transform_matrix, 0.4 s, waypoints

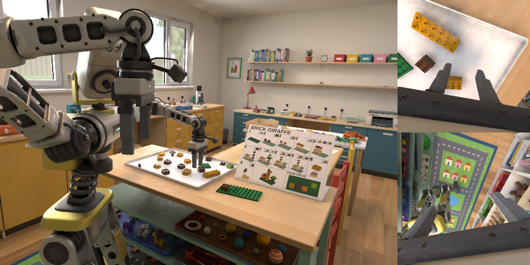R 279 -373 383, 0 0 -100, 0 -100 0, 110. L 367 387 77, 1 0 -100, -47 -88 0, 48. Base. Camera 423 -883 514, -4 98 -21, 100 5 4
right matrix: 1.000 0.000 0.000 0.279 0.000 -1.000 0.001 -0.373 0.000 -0.001 -1.000 0.383; gripper: 0.110
left matrix: 0.881 -0.474 0.008 0.367 -0.474 -0.881 -0.002 0.387 0.008 -0.001 -1.000 0.077; gripper: 0.048
base: 0.000 0.000 0.000

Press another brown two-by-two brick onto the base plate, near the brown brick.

right matrix: 1.000 0.000 0.000 0.279 0.000 -1.000 0.000 -0.373 0.000 0.000 -1.000 0.383
left matrix: 0.838 -0.545 0.002 0.272 -0.545 -0.838 0.004 0.517 0.000 -0.004 -1.000 0.054
